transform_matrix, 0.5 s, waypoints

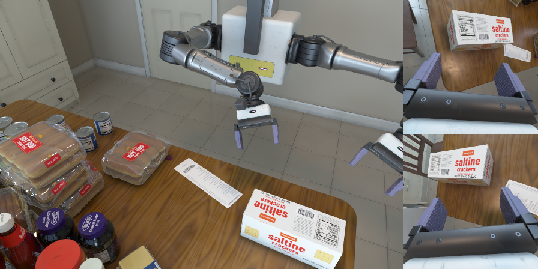R 601 195 209, 63 42 -65, 29 -91 -30, 94. L 603 492 210, 62 -43 -65, -30 -90 30, 94. Base. Camera 1218 331 723, -70 -36 -62, -45 89 -1
right matrix: 0.719 0.287 0.633 0.601 -0.005 -0.909 0.418 0.195 0.695 -0.304 -0.652 0.209; gripper: 0.094
left matrix: 0.721 -0.299 0.625 0.603 -0.005 -0.904 -0.427 0.492 0.693 0.305 -0.654 0.210; gripper: 0.094
base: 0.000 0.000 0.000

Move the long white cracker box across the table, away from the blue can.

done
